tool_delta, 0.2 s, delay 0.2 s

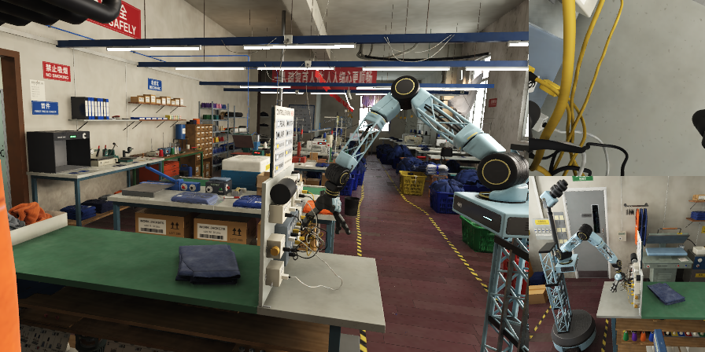R 278 505 1698, -18 96 23, 97 13 20, 149, tips 0 -87 176, 30 124 157, 0 86 178, -30 125 157. Base. Camera 702, 0 15 99, 100 -3 0

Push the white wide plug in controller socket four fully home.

R499492499500500500502t500486493i500500500m500500500r500500500
